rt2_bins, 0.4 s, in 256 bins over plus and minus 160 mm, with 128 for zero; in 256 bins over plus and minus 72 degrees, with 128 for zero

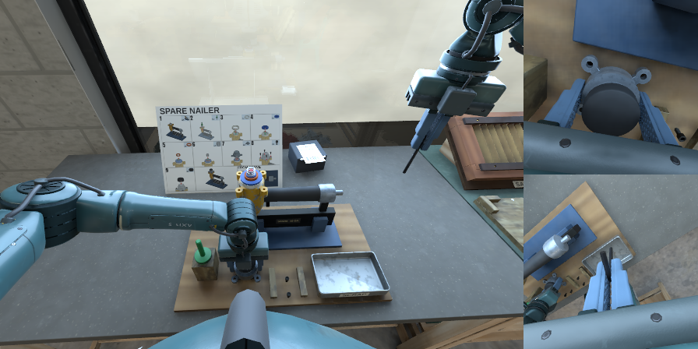R 451 -326 353, 0 1 -100, -39 -92 -1, 4. L 382 23 28, 1 0 -100, -1 -100 0, 61. Base. Head -3 42. Camera 113 -4 593, 74 -4 -67, -5 -100 0

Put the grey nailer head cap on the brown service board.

0 128 128 128 128 128 128 254 128 128 128 128 128 129 88 128 128 128 128 128
